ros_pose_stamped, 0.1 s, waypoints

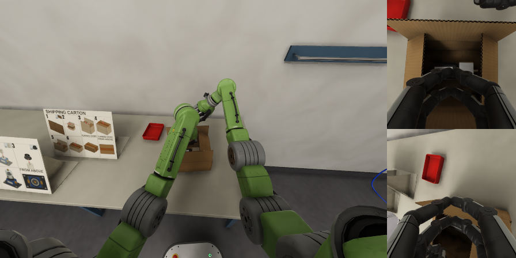R 699 -39 235, 20 56 -80, 15 -83 -54, 0, tips 18 -7 146, 18 6 146, -18 6 146, -18 -7 145. L 566 2 196, 37 0 -93, 1 -100 0, 0, tips 18 8 146, 18 -5 146, -18 -7 146, -18 6 145. Base. Head -3 44. Camera 117 -5 712, 72 -4 -70, -5 -100 0
right_pose: {position: {x: 0.6993, y: -0.0394, z: 0.2351}, orientation: {x: -0.949, y: -0.042, z: -0.117, w: 0.291}}
right_gripper: {position: 0.0000}
right_thumb: {thumb_x: 0.0183, thumb_y: -0.0069, thumb_z: 0.1457}
right_index: {index_x: 0.0184, index_y: 0.0060, index_z: 0.1461}
right_middle: {middle_x: -0.0184, middle_y: 0.0063, middle_z: 0.1457}
right_ring: {ring_x: -0.0184, ring_y: -0.0070, ring_z: 0.1452}
left_pose: {position: {x: 0.5655, y: 0.0019, z: 0.1957}, orientation: {x: -0.982, y: -0.003, z: -0.191, w: 0.002}}
left_gripper: {position: 0.0000}
left_thumb: {thumb_x: 0.0183, thumb_y: 0.0080, thumb_z: 0.1460}
left_index: {index_x: 0.0184, index_y: -0.0049, index_z: 0.1460}
left_middle: {middle_x: -0.0184, middle_y: -0.0069, middle_z: 0.1457}
left_ring: {ring_x: -0.0184, ring_y: 0.0061, ring_z: 0.1454}
base: {forward: 0.0000, left: 0.0000, turn_left: 0.000}
head: {pan: -0.054, tilt: 0.767}

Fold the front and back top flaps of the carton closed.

right_pose: {position: {x: 0.7141, y: -0.0361, z: 0.2343}, orientation: {x: -0.948, y: -0.042, z: -0.124, w: 0.290}}
right_gripper: {position: 0.0001}
right_thumb: {thumb_x: 0.0182, thumb_y: -0.0043, thumb_z: 0.1449}
right_index: {index_x: 0.0184, index_y: 0.0032, index_z: 0.1443}
right_middle: {middle_x: -0.0184, middle_y: 0.0030, middle_z: 0.1441}
right_ring: {ring_x: -0.0184, ring_y: -0.0028, ring_z: 0.1448}
left_pose: {position: {x: 0.5653, y: 0.0027, z: 0.1950}, orientation: {x: -0.982, y: -0.002, z: -0.191, w: -0.001}}
left_thumb: {thumb_x: 0.0183, thumb_y: 0.0055, thumb_z: 0.1443}
left_index: {index_x: 0.0184, index_y: -0.0002, index_z: 0.1441}
left_middle: {middle_x: -0.0184, middle_y: -0.0024, middle_z: 0.1436}
left_ring: {ring_x: -0.0184, ring_y: 0.0034, ring_z: 0.1443}
base: {forward: 0.0007, left: -0.0002, turn_left: 0.000}
head: {pan: -0.056, tilt: 0.771}
